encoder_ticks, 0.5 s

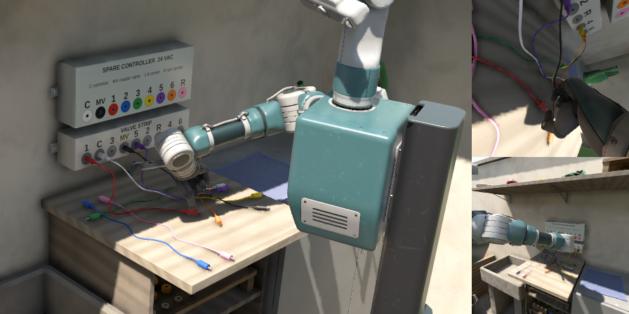R joints 64 50 -86 101 45 -111 107, 472 -296 24, -34 -16 -93, 45 -89 0, 11, tips 17 29 106, 18 65 108, 6 44 74, -10 40 66, -22 39 60. Torso joints 727. Base. Camera -255 1251 864, 35 -86 -38, -91 -41 9
2780,2613,1068,3198,2555,780,3262,11,17,29,106,18,65,108,6,44,74,-10,40,66,-22,39,60,727,0,0,2048

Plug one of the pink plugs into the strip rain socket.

2776,2611,1067,3194,2552,783,3261,11,17,29,106,17,64,108,6,44,74,-10,41,66,-21,39,60,727,0,0,2048
